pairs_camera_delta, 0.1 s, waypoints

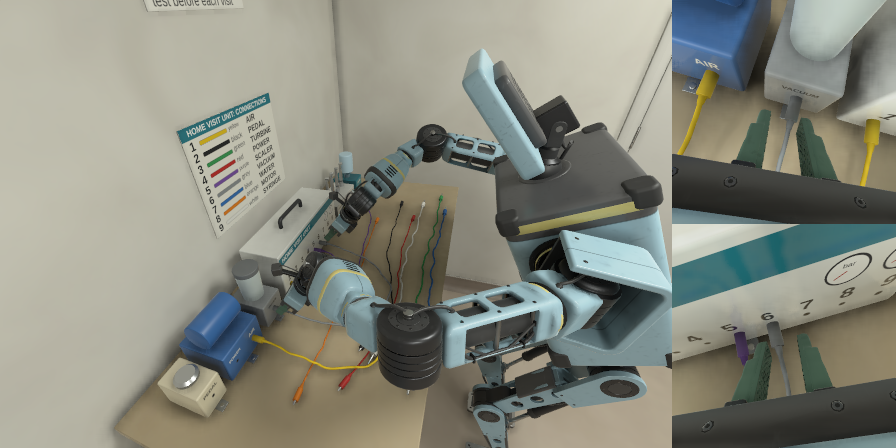R -20 37 1113, -49 52 70, 44 -54 72, 28. L -145 226 856, -53 58 61, 30 -55 78, 28. Base. Camera 729, -9 -83 -56

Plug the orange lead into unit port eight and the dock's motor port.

R: position x=+16 y=-13 z=+0 rotation rx=+0.7 ry=+6.5 rz=+4.4 | L: position x=+8 y=+0 z=-16 rotation rx=-0.6 ry=-7.8 rz=-4.7 | base forward=+0 left=+0 turn_left=+0.0
